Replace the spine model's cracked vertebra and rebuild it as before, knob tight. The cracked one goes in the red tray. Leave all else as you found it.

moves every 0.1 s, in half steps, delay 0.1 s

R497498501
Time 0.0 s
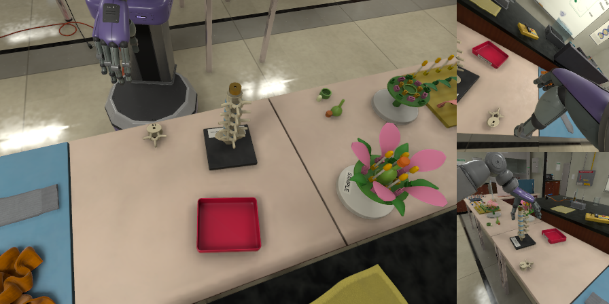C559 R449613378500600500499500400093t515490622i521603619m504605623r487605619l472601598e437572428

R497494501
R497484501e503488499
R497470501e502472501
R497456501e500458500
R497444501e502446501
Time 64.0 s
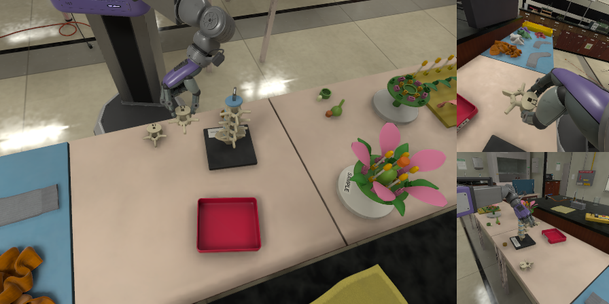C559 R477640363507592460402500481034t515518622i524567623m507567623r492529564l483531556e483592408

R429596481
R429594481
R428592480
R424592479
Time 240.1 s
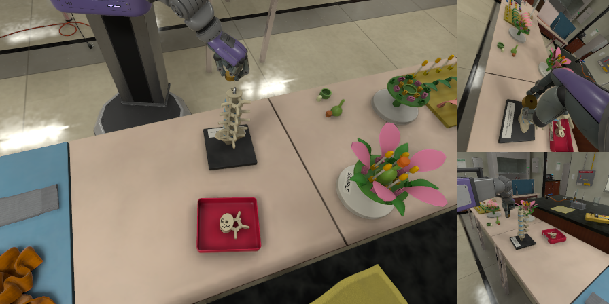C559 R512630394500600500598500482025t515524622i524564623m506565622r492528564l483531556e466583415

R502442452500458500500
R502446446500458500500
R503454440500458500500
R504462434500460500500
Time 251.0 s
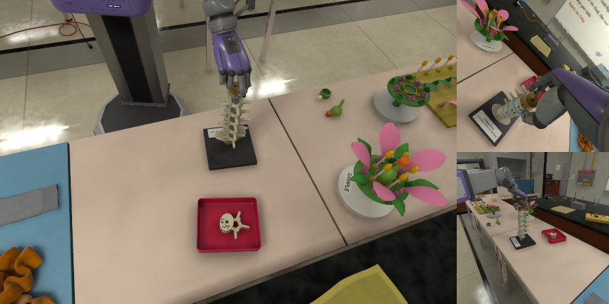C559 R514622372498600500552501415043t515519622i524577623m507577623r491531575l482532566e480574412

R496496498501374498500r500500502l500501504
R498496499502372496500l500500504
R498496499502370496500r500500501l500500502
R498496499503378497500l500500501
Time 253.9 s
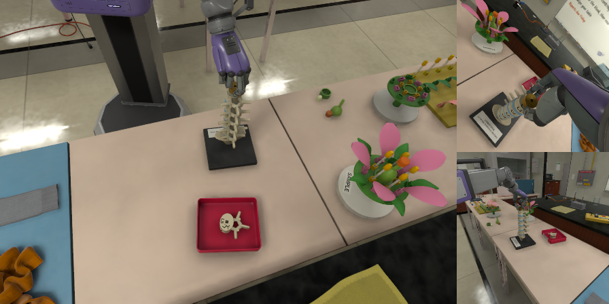C559 R514622372501600501534501406025t515526622i524566623m506567623r492529567l484531557e479574411

R499498502497630501500r500500497
R497498501499630502500
R497498501499628502500
R497498501501630503500
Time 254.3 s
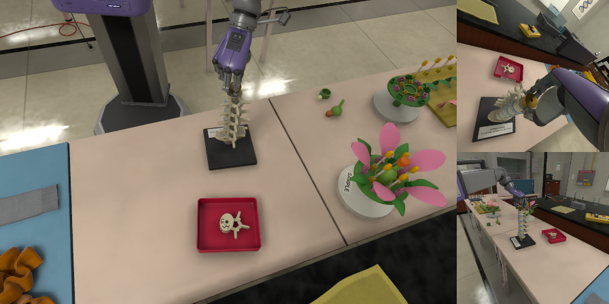C559 R514622372501600500454500411025t515526622i524566623m506566623r492529565l483530556e499574413

R499498502501606503500
R499498502501560503500
hold
hold
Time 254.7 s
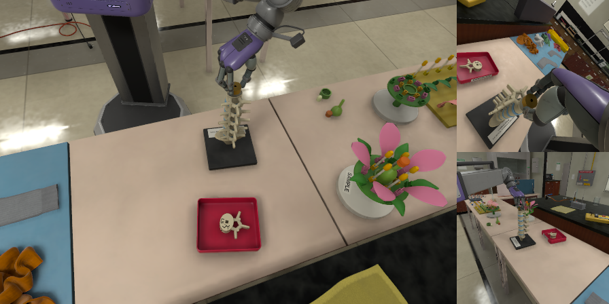C559 R514622372500600499413500451025t515526622i524566623m506566623r492528565l483530556e515574404

hold
R497498503500496500500t500506499i499496499m500497499r500500499
R497498503500490500500t499500500i500499500m500499500r500500501
R499498502500482500500t500499500i500501500m500501500r499500500
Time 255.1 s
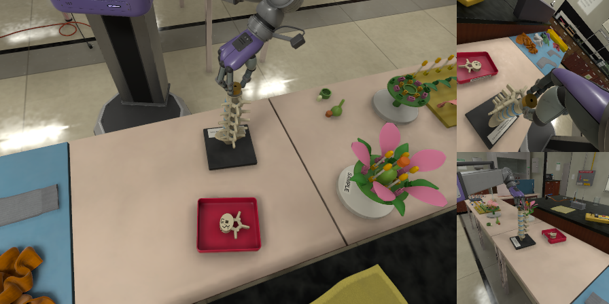C559 R514622372500600499414500450026t515526622i524566623m506566623r492528565l483530556e515574403

R499498502500474500500r500500499
R499498502500454500500t500499500i500501500m500501500r500500499
R497498501500430500500m500502500
R497498501500404500500t500495500i500506500m500506500r500500501l500500501
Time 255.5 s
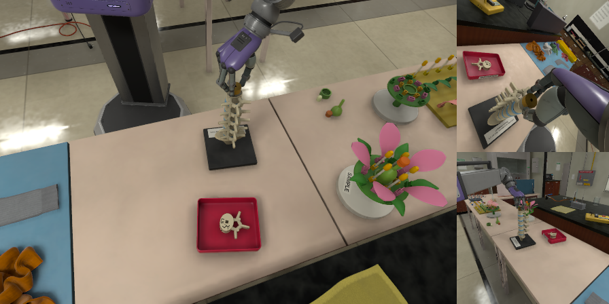C559 R514622372500600500427500432029t515524622i525568624m506568623r492528565l483530556e512574407

R497498501501386498500t500492500i500514499m500511499r500500503l500500506
R499498502499376497500t500494500i499511498r499502506l500499507
R497498501499372497500t500497500i499504499m500504500r499502506l499501509
R497498501498370499500i499498500r499502505
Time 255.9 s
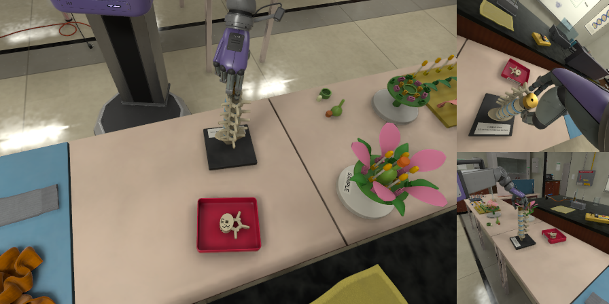C559 R514622372499600501491501400046t515518622i524580623m506578622r492529570l483530562e495574414

R497496501498370499500r500502504l500501504
R497496501499372497500t500501500r500501503
R496496498502374496500r500501502l500501502
R496496498502372496500r500500502l500502504
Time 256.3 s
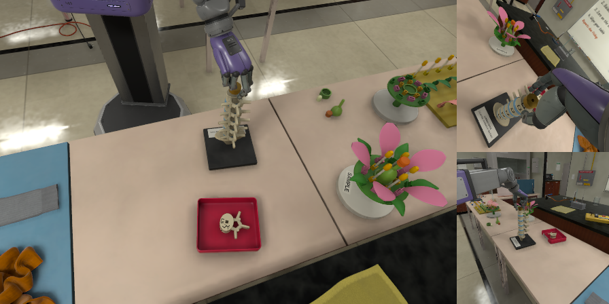C559 R514622373498600500575501434044t515518622i523577623m506577623r492531576l482531567e474574406

R498496499501372498500l500501502
R498496499501372498500r500500501l500501502
R498496499503378499500l500500502
R498496499503418497500
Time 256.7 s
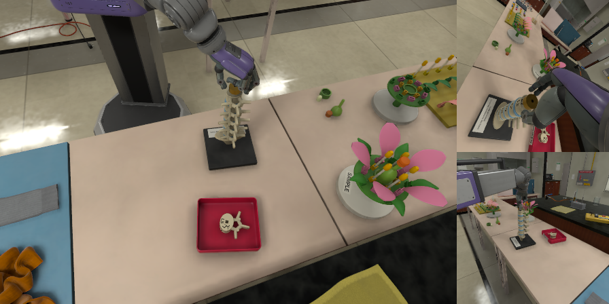C559 R514622372499600498600501500044t515518622i523577623m506577623r492532578l482532569e470574391

R498496499503460497500
R497498501
hold
hold
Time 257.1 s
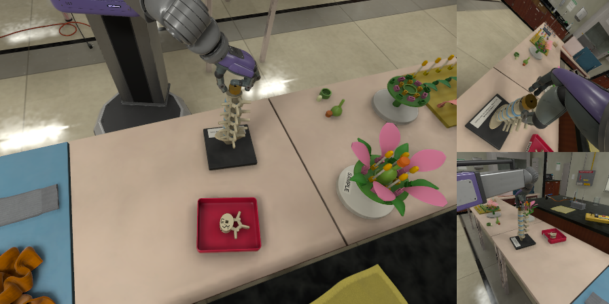C559 R514622372501600499596500527044t515518622i523577623m506577623r492532578l482532570e473574381

Rt500503500i500495500m500496500
Rt500507500i500492500m500493500
Rt500510500i500489500m500490500
Rt500511500i500493500m500489500
Rt500506500i500493500m500495500
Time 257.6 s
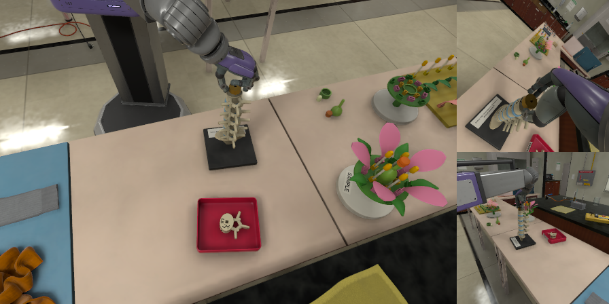C559 R514622372500600500596500527031t515524622i523570623m506571623r492532578l482532570e473574381

Rt500500499i500497500m500499500
Rt500505498i500495499m500498498r500499499l501500500
Rt501510497i499493499m500495498r500499496l501500497
Rt501512497l502499496
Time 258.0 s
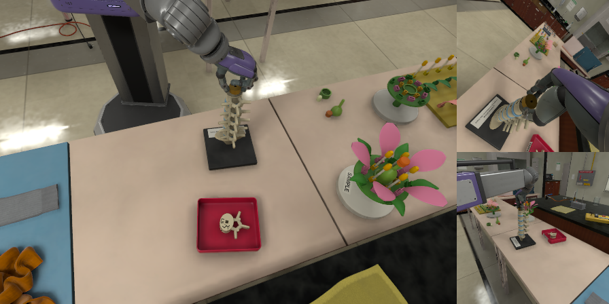C559 R514622372500600500596500527026t515525622i524566623m506567623r492531578l482532570e473574381

Rt501510497i499495499m500496499r500499496
R497498501499526502500r500499496l502499496
R497498501499570502500r500499496l501499496
R497498503500608500500r500499496
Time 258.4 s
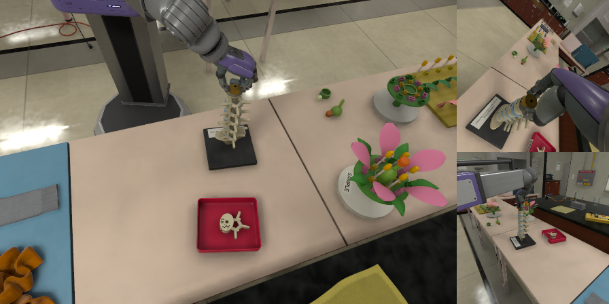C559 R514622372500600500598500518025t515526622i524565623m506566623r492530573l483531565e472574382

R497498503498624499500r500499496l501500496
R497498503498628499500t501511497i499494498m500495498r500499496
R497498503498628499500t502511497m500494498r500499496l501500497
R497498503498628499500t502512497i499492498m500493498r500499496l500500498
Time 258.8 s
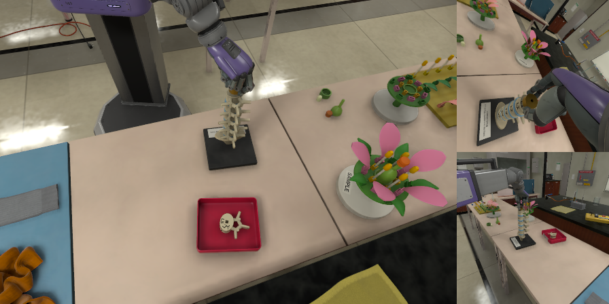C559 R514622372499600501582501443025t514527621i524566623m506567623r492529569l483530560e471574400

R497498503498628499500r500499496l500500498
R497498503497628501500r500500496
R497498501497628501500t502510497l501501499
R499498502499630502500
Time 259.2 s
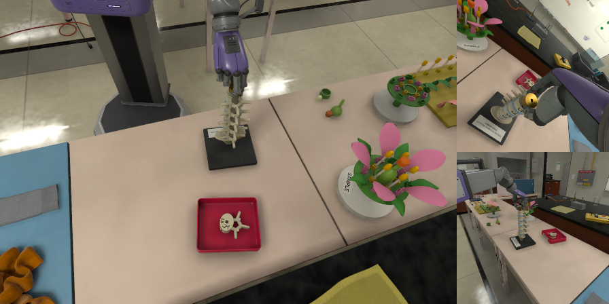C559 R514622372501600500514500401025t515528621i524566623m506568623r492528565l483530558e484574414

R497498501499630502500
R498498504502630501500
R498498504502628501500
R498496504501604503500
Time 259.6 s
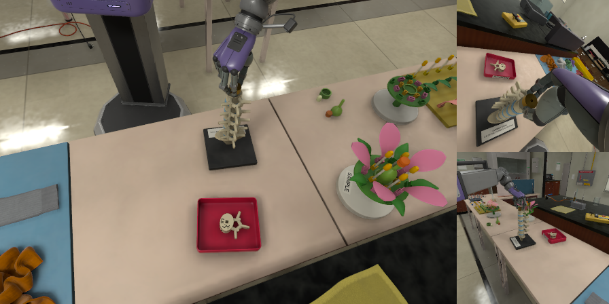C559 R514622372501600500436501423025t516527622i524566623m506567623r492529565l483531557e505574411

R498496504501560503500
R498498504501522503500
hold
hold
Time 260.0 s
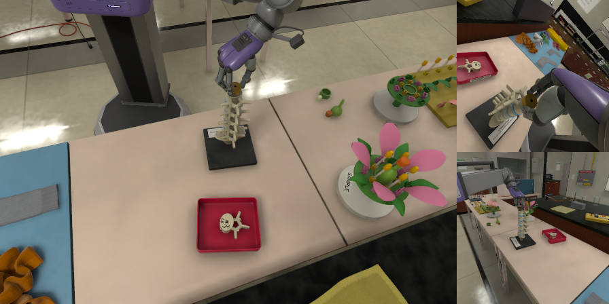C559 R514622372500600499412500452025t516527622i524566623m506567623r492529565l483531557e515574404

R499496502500494500500t501509498i499494499m500495498
R499496502500490500500t500503500i500498500m500498500
R498498504500482500500t500499500i500501500m500501500r500500501
R498498504500474500500r500500501
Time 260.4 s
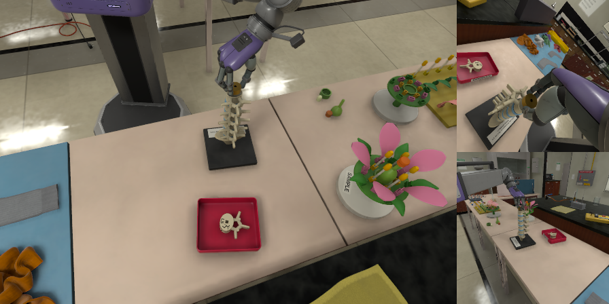C559 R514622372500600499415499447026t517526622i525567623m506567623r492529565l483531557e514574405

R499498502500452500500t500499500i500501500m500501500r500500499
R499498502500428500500t499499500m500501500r500500499
R497498501500404500500t499497500i500502500m500503500
R497498501500384500500t499493500i500507500m500508500r500500503l500500503
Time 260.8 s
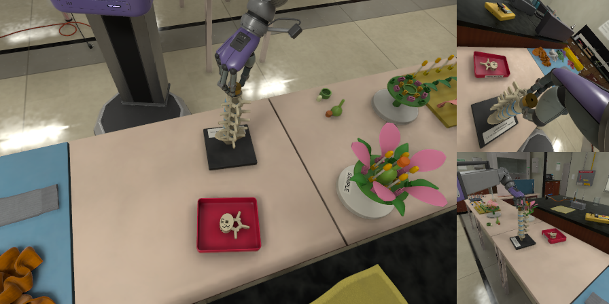C559 R514622372500600500437500422029t516525622i525569623m506569623r493529565l483531557e509574409

R497498501500376500500i499510499m500509499r499501505l499500505
R497498501501372498500i499507499m500506499r499501505l500499507
R497498501499372497500i499503500m500502500l499501508
R497496501499372497500r500501503l500501505
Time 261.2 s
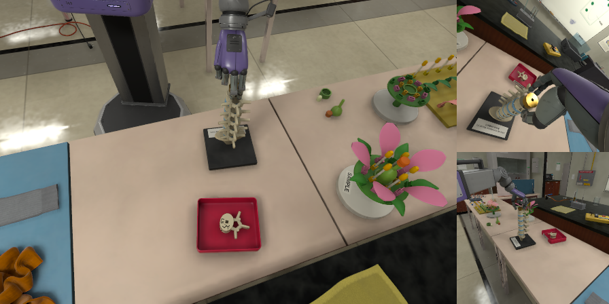C559 R514622372499600501512501401044t515519622i524577623m506577622r492529571l483530562e490574415

R497496501499372497500i500499500r500501503l500501504
R496496498501372498500r500501503
R496496498501370498500r499501503l500501502
R496496498501372498500r499501503l500501502
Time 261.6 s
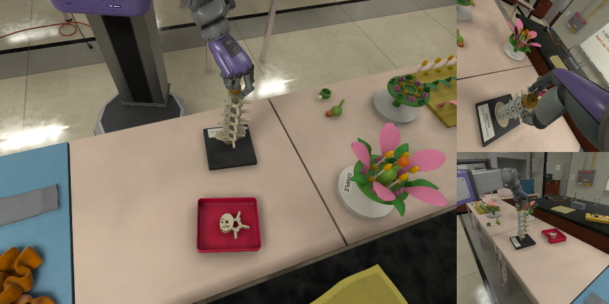C559 R514622372498600500582501442044t515518622i524577623m506577623r492531575l482531567e474574406

R498496499502372496500l500501502
R498496499502378496500r500500502l500501502
R498496499503416497500
R498498499503460499500l500500502
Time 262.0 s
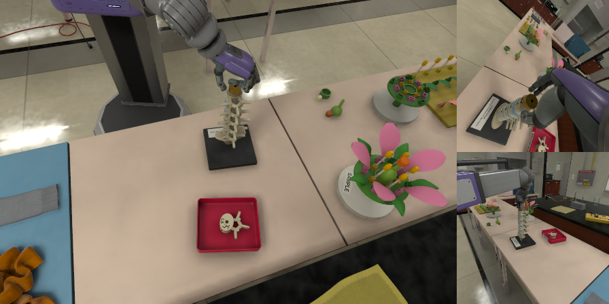C559 R514622372500600498598500518044t515518622i524576623m506577623r491531578l482532569e471574386

R497498501
hold
hold
Rt500503500i500497500m500496500
Rt500507500i500494500m500492500
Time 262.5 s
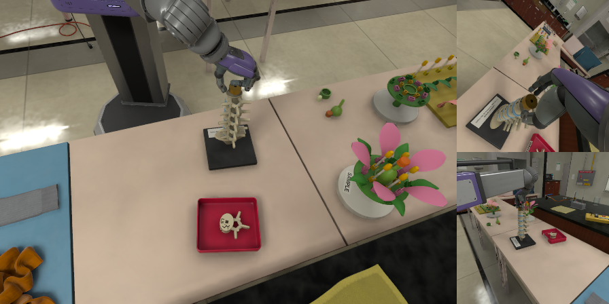C559 R514622372500600500596500526044t515518622i524576623m506577623r491531579l481532571e473574381

Rt499510500i500490500m500490500
Rt499511500i500489500m500489500
Rt500509500m500494500
Rt500498499i500498500m500499499
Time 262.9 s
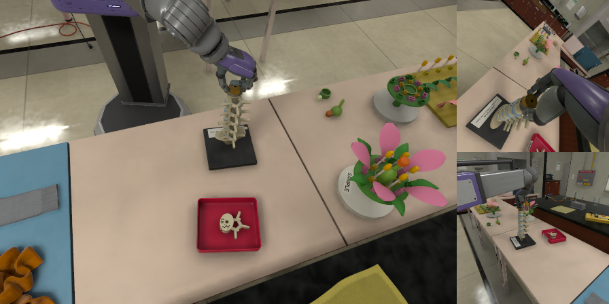C559 R514622372500600500596500526026t515526623i524567623m506567624r491531579l481532571e473574381

Rt501507497i499498499m500496498r500500498l501500499
Rt502515495i499494499m500492497r500499496l502499497
Rt502522493i499491498m500489496l502499496
Rt502520494r500499496l502499496
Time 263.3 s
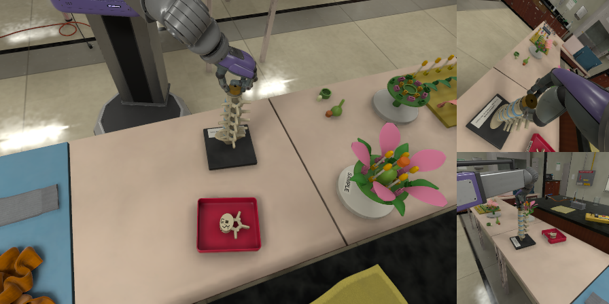C559 R514622372500600500597500526025t515526622i524566623m506566623r491531577l482531568e473574381

R497498503500524500500t502520493i499490497m499489496r500499496l502499496
R497498503500568500500r500499496l501499496
R497498503500606500500i498491498r500499496l501499496
R497498503498624499500t503520494r500499496l501500496
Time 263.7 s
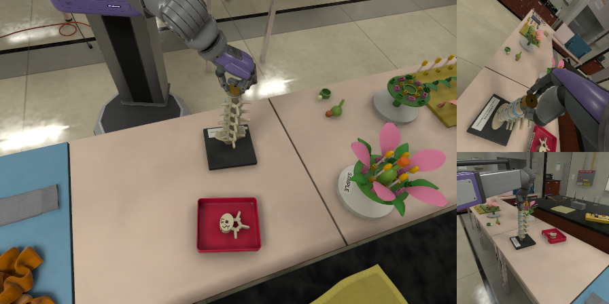C559 R514622372499600500600501500024t514527621i524566623m506566623r492530573l483530563e471574385

R497498503498628499500i498490498r500499496
R498498504498630499500t503519494r500499496l500500498
R498500504498628499500r500499496l500500498
R499500502498630499500
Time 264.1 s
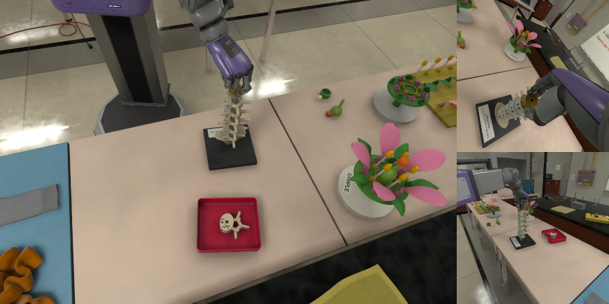C559 R514622372500600501569501427024t514528622i524567623m506566623r492529569l484530559e473574405

R497500501497628501500r500500496l500501499
R497500501499630502500
R497500501499630502500
R497500501499630502500
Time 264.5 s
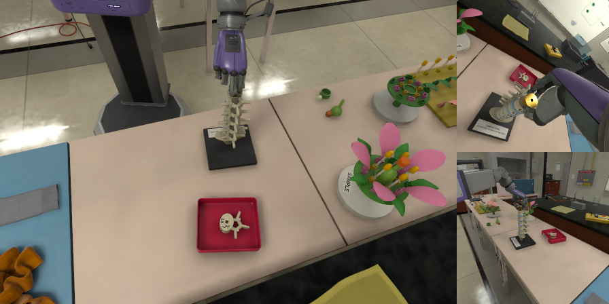C559 R514622372501600501493501400024t515528622i524567623m506566623r492528566l483531557e489574415

R497500503499630502500i498488497r500500497l501500500
R497500503501630503500
R497500501501604503500
R497500501501560503500
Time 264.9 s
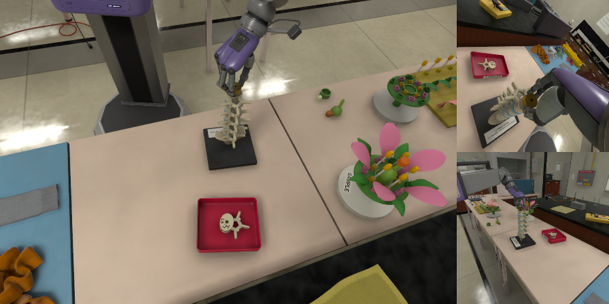C559 R514622372501600499422500438024t515527622i523566623m506566623r492528565l483531556e510574409

hold
hold
hold
R498498504500496500500t501510497i499495499m500495498r500500499
R498498504500490500500t500501500i500501500m500501500r500500501l500500501
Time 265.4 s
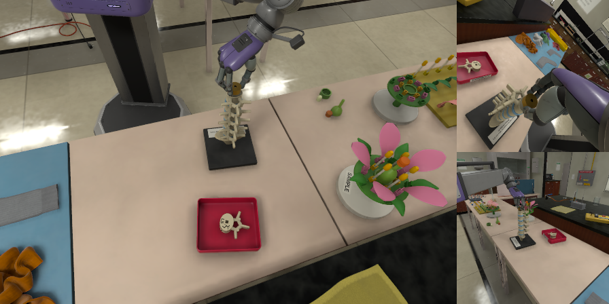C559 R514622372500600499413500451024t515527622i523566623m506565623r492528564l483531556e515574403

R498498504500482500500t500499500r499500500l499500500
R498498504502474501500r500500499l500500499
R499498502500454500500t499499500i500500499m500501500r500500499l501500500
R499498502500430500500t499499500i500501500l501500500
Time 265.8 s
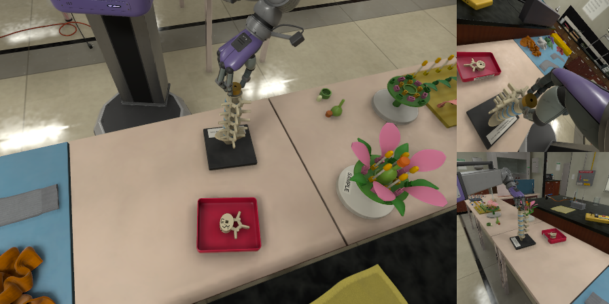C559 R514622372500600500418500443027t515526622i523568623m506567623r492528565l483531556e513574405

R499498502500402500500t500495500i500504500m500505500r500500501l500500501
R497498501500384500500t500492500i500508500m500511499r500501505l500500506
R497498501498376499500t500494500m501511499r500501506l500499507
R497498501499372497500i500504500m501505500l500501507
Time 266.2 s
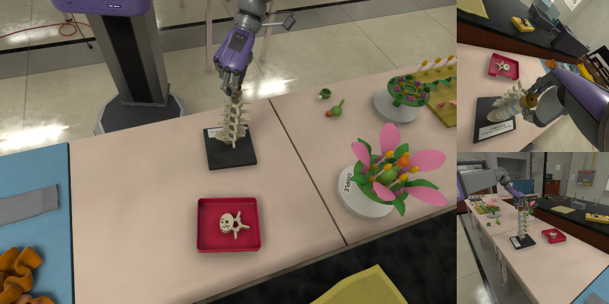C559 R514622372499600501462500408036t515522622i524573623m506572623r492528566l483530557e501574413

R497496501499372497500r499502507l500501505
R497496501499374497500r499502506
R496496500499374497500m500499500l500500502
R496496498501374498500r500501503l499501506
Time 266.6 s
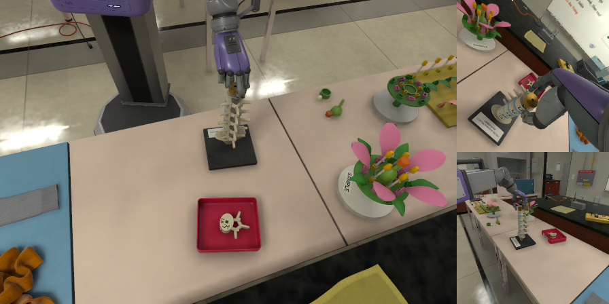C559 R514623372499600500543501410044t515518622i524577623m506578623r492530575l483531565e480574412

R498496499501372498500
R498496499501372498500
R498498499501370498500l500501502
R498496499503378499500
